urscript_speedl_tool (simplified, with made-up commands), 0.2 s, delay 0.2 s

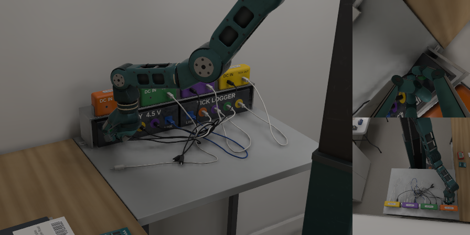R -182 702 1337, -32 81 49, -45 -58 67, 16, tips 0 29 106, 10 6 150, -8 4 149. Base. Camera 1563, 0 43 90, 100 0 0

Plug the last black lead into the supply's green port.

speedl(in_tool([0.000, 0.000, 0.000, 0.00, 0.00, 0.00]), a=5)
rq_move(201)
set_thumb([0.000, 0.000, 0.000])
set_index([0.036, 0.022, 0.003])
set_middle([-0.036, 0.021, 0.003])
set_base([-0.001, 0.000, 0.00])
